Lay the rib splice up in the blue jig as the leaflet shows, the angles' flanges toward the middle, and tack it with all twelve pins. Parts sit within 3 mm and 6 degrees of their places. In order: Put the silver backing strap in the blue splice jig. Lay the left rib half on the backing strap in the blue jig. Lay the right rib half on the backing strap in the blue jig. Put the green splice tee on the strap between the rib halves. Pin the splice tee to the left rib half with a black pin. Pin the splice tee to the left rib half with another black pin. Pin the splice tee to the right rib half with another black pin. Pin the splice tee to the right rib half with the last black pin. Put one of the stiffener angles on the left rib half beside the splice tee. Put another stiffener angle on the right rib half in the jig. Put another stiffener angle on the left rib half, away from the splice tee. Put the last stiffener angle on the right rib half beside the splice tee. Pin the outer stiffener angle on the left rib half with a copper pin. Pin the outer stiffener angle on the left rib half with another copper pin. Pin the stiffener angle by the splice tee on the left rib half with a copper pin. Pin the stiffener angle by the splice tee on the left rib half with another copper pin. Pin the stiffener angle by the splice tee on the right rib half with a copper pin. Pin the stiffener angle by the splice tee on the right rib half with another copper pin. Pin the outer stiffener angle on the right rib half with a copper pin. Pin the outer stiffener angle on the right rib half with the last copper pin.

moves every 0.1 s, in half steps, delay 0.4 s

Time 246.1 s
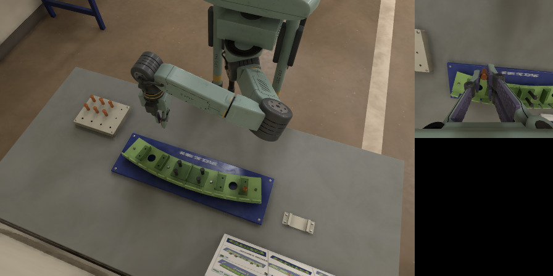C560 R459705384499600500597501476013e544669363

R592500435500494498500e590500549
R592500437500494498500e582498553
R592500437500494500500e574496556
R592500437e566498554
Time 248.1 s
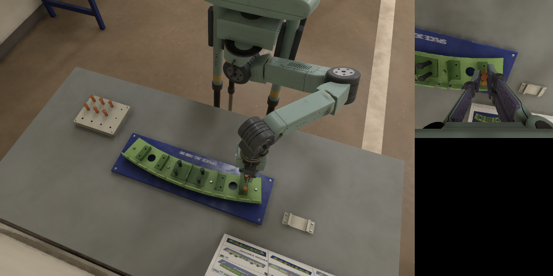C560 R525714342500600500599500487013e595672396

R500510502498500502500
R500512502498500504500
R500512500
R502512500
R500512500
R500512500
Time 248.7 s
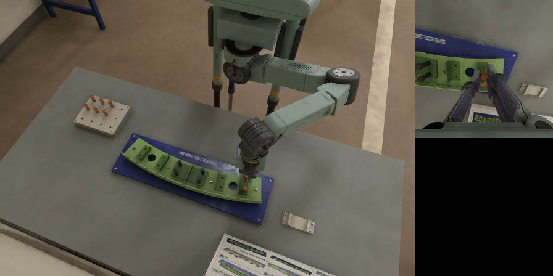C560 R525716342499600499599501487013e596674397

R500510500
R500510500
R500512500
R500512500
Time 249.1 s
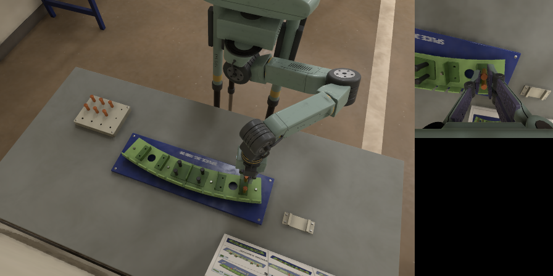C560 R525718342498600499599502487013e596675397

R500510500
R500506500
hold
hold
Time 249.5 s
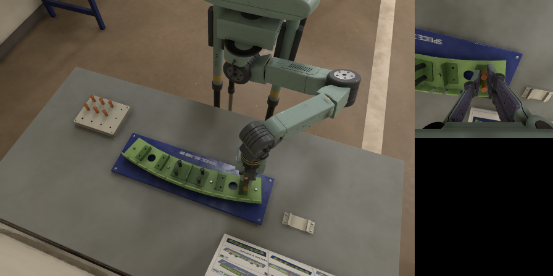C560 R525720342498600499599502487013e596676397

R500502500500500500510
R500500500500500500511
R500498500
hold
hold
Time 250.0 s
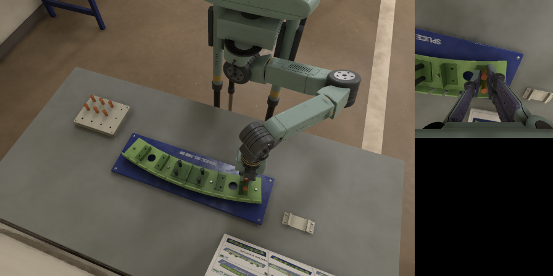C560 R525721342498600499599502487014e597677397

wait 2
R500476500
R492456504
R463458521
R431474538
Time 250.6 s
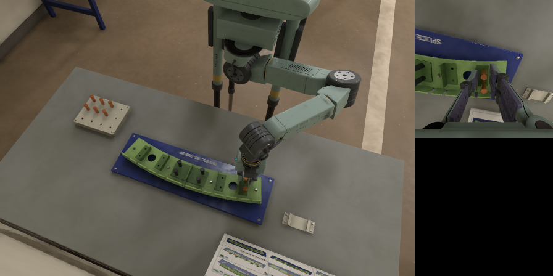C560 R525721342498600499599502487024e597676397

R410488549502502498500
R406496553502504500500e455470463
R404500553500506500500
R406500553
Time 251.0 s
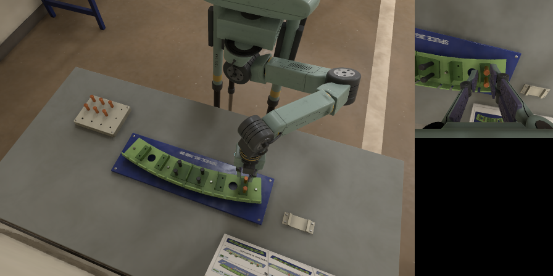C560 R520714345498600499599502487024e593671394

R404502553500504500500
R404502553502506502500e430502444
R406500551502506502500e426508442
R406500551502506502500e418498451
